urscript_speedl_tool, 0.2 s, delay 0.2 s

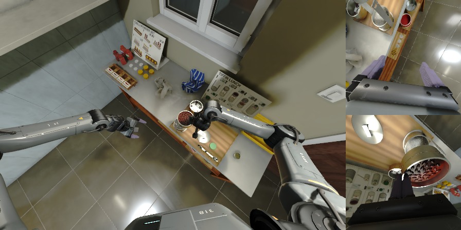R 139 718 267, 0 90 43, -100 0 0, 5. L -212 725 196, 39 91 10, -45 28 -85, 94. Base. Camera 953, 0 93 38, 100 0 0

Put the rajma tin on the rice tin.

speedl(in_tool([0.016, 0.037, 0.143, 0.00, 0.00, 0.00]), a=5) # right
rq_move(255) # right
speedl(in_tool([0.000, 0.000, 0.000, 0.00, 0.00, 0.00]), a=5) # left
rq_move(0) # left
set_base([0.000, 0.000, 0.00])
